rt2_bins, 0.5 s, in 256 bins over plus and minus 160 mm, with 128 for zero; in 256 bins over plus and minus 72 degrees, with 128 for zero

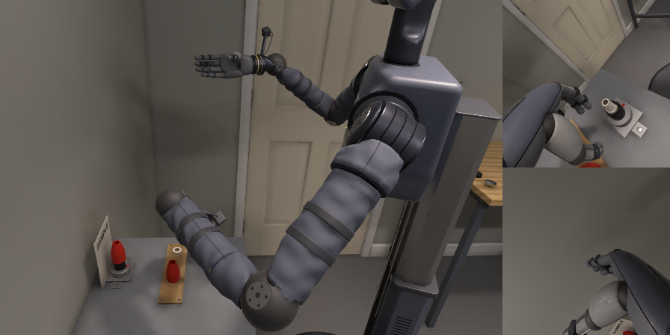R 542 -177 517, 27 95 17, 95 -23 -20, 96, tips 15 -12 123, 21 106 124, 4 106 125, -13 107 122, -28 104 102. L 438 152 103, -3 -1 -100, 3 100 -1, 54, tips 15 -12 124, 24 -81 126, 7 -81 126, -10 -40 66, -21 -39 59. Base. Camera 144 831 741, 22 -85 -47, -96 -28 6

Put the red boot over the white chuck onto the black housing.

0 128 128 128 128 128 128 0 128 128 128 128 128 128 128 128 128 128 128 128 128 128 128 173 163 119 128 125 172 111 128 128 128 128 128 128 128 128 128 128 128 128 128 128 128 128 128 128
